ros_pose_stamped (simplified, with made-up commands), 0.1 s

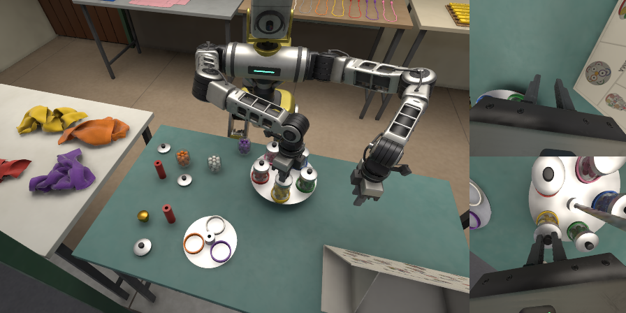R 454 112 156, 0 0 -100, -90 44 0, 16. L 480 340 132, 0 0 -100, 100 -3 0, 29. Base. Camera 967 53 832, -64 -13 -76, -18 98 -2
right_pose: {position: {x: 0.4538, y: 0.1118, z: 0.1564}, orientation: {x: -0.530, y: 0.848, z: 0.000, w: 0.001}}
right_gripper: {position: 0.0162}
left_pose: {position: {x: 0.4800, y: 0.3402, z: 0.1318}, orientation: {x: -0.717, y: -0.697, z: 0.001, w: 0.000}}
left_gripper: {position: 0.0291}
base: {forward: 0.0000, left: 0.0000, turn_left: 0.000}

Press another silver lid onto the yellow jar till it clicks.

right_pose: {position: {x: 0.4538, y: 0.1115, z: 0.1535}, orientation: {x: -0.530, y: 0.848, z: 0.000, w: 0.001}}
right_gripper: {position: 0.0092}
left_pose: {position: {x: 0.4799, y: 0.3403, z: 0.1317}, orientation: {x: -0.717, y: -0.697, z: 0.001, w: 0.000}}
base: {forward: -0.0002, left: 0.0000, turn_left: 0.000}
